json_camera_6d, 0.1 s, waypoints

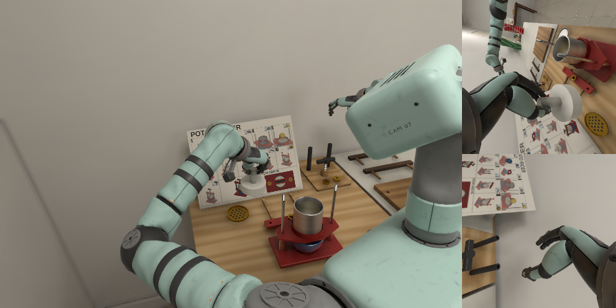R 417 -144 1139, 3 56 83, -83 -45 33, 53, tips 12 6 104, 18 72 106, 4 72 105. L 66 49 850, -6 51 86, -97 18 -17, 15, tips 13 -24 104, 18 -51 105, 4 -52 105. Base. Camera 745, -7 -86 -50
{"right": {"position": [0.417, -0.144, 1.139], "rotation": [-0.553, 0.701, -0.450, -0.832, -0.446, 0.329], "gripper": 0.053, "thumb": [0.012, 0.006, 0.104], "index": [0.018, 0.072, 0.106], "middle": [0.004, 0.072, 0.105]}, "left": {"position": [0.066, 0.049, 0.850], "rotation": [0.241, 0.840, -0.485, -0.969, 0.179, -0.172], "gripper": 0.015, "thumb": [0.013, -0.024, 0.104], "index": [0.018, -0.051, 0.105], "middle": [0.004, -0.052, 0.105]}, "base": [0.000, 0.000, 0.000]}

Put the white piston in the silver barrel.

{"right": {"position": [0.417, -0.145, 1.139], "rotation": [-0.552, 0.696, -0.458, -0.833, -0.446, 0.326], "gripper": 0.053, "thumb": [0.012, 0.006, 0.105], "index": [0.018, 0.072, 0.106], "middle": [0.004, 0.072, 0.105]}, "left": {"position": [0.080, 0.030, 0.833], "rotation": [0.256, 0.837, -0.484, -0.965, 0.188, -0.184], "gripper": 0.001, "thumb": [0.013, -0.037, 0.101], "index": [0.017, -0.043, 0.103], "middle": [0.004, -0.047, 0.103]}, "base": [0.000, 0.001, 0.001]}
